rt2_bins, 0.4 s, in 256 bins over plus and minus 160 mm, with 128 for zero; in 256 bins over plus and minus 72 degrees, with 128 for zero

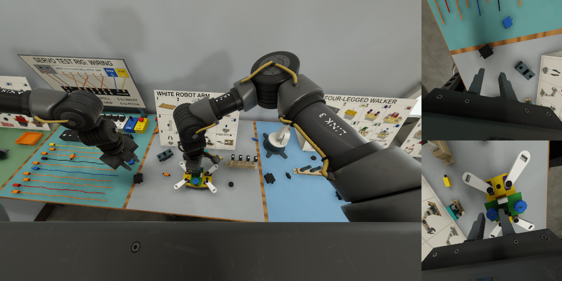R 382 60 907, 0 0 -100, -99 17 0, 31. L 378 326 945, 0 -1 -100, 88 -48 0, 32. Base. Head 0 55. Camera 122 1 1479, 57 0 -82, 0 -100 0

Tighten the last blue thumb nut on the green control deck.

0 129 128 128 128 128 211 184 128 128 128 128 128 128 180 128 128 128 128 128
